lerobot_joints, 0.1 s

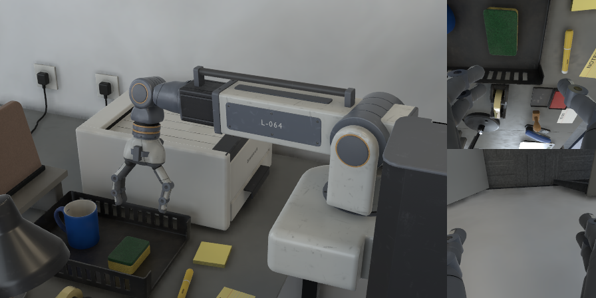R joints -16 111 251 0 -111 -74, 651 8 446, 0 0 -100, 0 100 0, 126, tips 0 -75 146, 12 74 147, -12 74 147. L joints 81 86 65 -15 -89 10, 66 649 180, -26 0 -97, 0 -100 0, 84, tips 0 51 145, 12 -50 146, -12 -50 147. Torso joints 687. Camera -1013 28 962, 82 33 -47, 37 -93 0
{"right_j1.pos": -16.4, "right_j2.pos": 111.4, "right_j3.pos": 251.5, "right_j4.pos": 0.0, "right_j5.pos": -111.3, "right_j6.pos": -73.6, "right_grip.pos": 100, "right_thumb_x.pos": 0.0, "right_thumb_y.pos": -74.9, "right_thumb_z.pos": 145.6, "right_index_x.pos": 11.5, "right_index_y.pos": 73.6, "right_index_z.pos": 146.7, "right_middle_x.pos": -11.5, "right_middle_y.pos": 73.6, "right_middle_z.pos": 146.7, "left_j1.pos": 80.7, "left_j2.pos": 86.4, "left_j3.pos": 65.0, "left_j4.pos": -14.7, "left_j5.pos": -88.8, "left_j6.pos": 9.8, "left_grip.pos": 67, "left_thumb_x.pos": 0.0, "left_thumb_y.pos": 51.3, "left_thumb_z.pos": 145.3, "left_index_x.pos": 11.5, "left_index_y.pos": -50.2, "left_index_z.pos": 146.4, "left_middle_x.pos": -11.5, "left_middle_y.pos": -49.8, "left_middle_z.pos": 146.5, "t1.pos": 687.0}

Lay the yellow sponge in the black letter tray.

{"done": true}
